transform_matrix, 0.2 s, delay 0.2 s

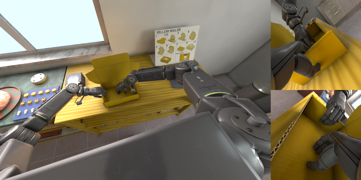R 488 -24 15, 0 0 -100, 25 97 0, 33, tips 13 15 104, 18 63 105, 3 58 105, -10 64 102, -23 66 92. L 485 120 31, 2 -26 -97, 0 97 -26, 3, tips 13 -36 100, 17 -51 104, 3 -52 104, -10 -53 101, -24 -56 92. Base. Head -17 58. Camera 108 -19 633, 51 -15 -85, -29 -96 0
right matrix: -0.969 0.247 0.004 0.488 0.247 0.969 -0.005 -0.024 -0.005 -0.003 -1.000 0.015; gripper: 0.033; thumb: 0.013 0.015 0.104; index: 0.018 0.063 0.105; middle: 0.003 0.058 0.105; ring: -0.010 0.064 0.102; little: -0.023 0.066 0.092
left matrix: -1.000 0.000 0.016 0.485 -0.005 0.966 -0.257 0.120 -0.015 -0.257 -0.966 0.031; gripper: 0.003; thumb: 0.013 -0.036 0.100; index: 0.017 -0.051 0.104; middle: 0.003 -0.052 0.104; ring: -0.010 -0.053 0.101; little: -0.024 -0.056 0.092
base: 0.000 0.000 0.000
head: -0.296 1.013

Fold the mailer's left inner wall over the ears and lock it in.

right matrix: -0.969 0.247 -0.005 0.495 0.247 0.969 -0.003 -0.024 0.004 -0.005 -1.000 0.011; gripper: 0.035; thumb: 0.013 0.018 0.105; index: 0.018 0.067 0.106; middle: 0.004 0.066 0.106
left matrix: -1.000 -0.006 0.004 0.491 -0.007 0.965 -0.260 0.120 -0.003 -0.260 -0.966 0.027; gripper: 0.000; thumb: 0.014 -0.045 0.097; index: 0.018 -0.043 0.102; middle: 0.003 -0.048 0.103; ring: -0.010 -0.052 0.101; little: -0.023 -0.053 0.092
head: -0.298 1.011
